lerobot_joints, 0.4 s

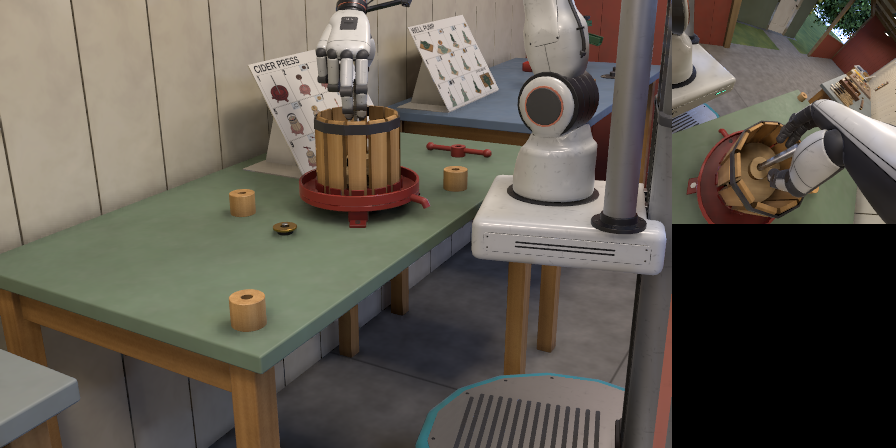R joints 21 6 107 -114 -107 86, 461 -37 975, 1 1 -100, -17 99 0, 52, tips 22 29 177, 34 103 178, 9 103 178, -14 57 93, -30 56 85. Torso joints 420. Base. Camera -25 1487 1302, 31 -89 -34, -95 -32 -3
{"j1.pos": 20.8, "j2.pos": 6.2, "j3.pos": 106.5, "j4.pos": -114.2, "j5.pos": -106.9, "j6.pos": 86.0, "grip.pos": 38, "thumb_x.pos": 21.8, "thumb_y.pos": 29.4, "thumb_z.pos": 176.6, "index_x.pos": 34.1, "index_y.pos": 102.6, "index_z.pos": 178.1, "middle_x.pos": 8.9, "middle_y.pos": 103.4, "middle_z.pos": 178.0, "ring_x.pos": -14.0, "ring_y.pos": 56.8, "ring_z.pos": 93.5, "little_x.pos": -30.1, "little_y.pos": 55.5, "little_z.pos": 84.6, "t1.pos": 420.5, "forward.pos": 0.0, "left.pos": 0.0, "turn_left.pos": 0.0}

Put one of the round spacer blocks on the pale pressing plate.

{"j1.pos": 20.9, "j2.pos": 4.2, "j3.pos": 99.7, "j4.pos": -108.3, "j5.pos": -118.1, "j6.pos": 96.6, "grip.pos": 51, "thumb_x.pos": 20.8, "thumb_y.pos": 20.4, "thumb_z.pos": 176.6, "index_x.pos": 34.1, "index_y.pos": 111.6, "index_z.pos": 178.1, "middle_x.pos": 8.9, "middle_y.pos": 112.4, "middle_z.pos": 178.0, "ring_x.pos": -14.0, "ring_y.pos": 56.8, "ring_z.pos": 93.4, "little_x.pos": -30.0, "little_y.pos": 55.2, "little_z.pos": 84.0, "t1.pos": 420.5, "forward.pos": -0.1, "left.pos": 0.0, "turn_left.pos": 0.0}
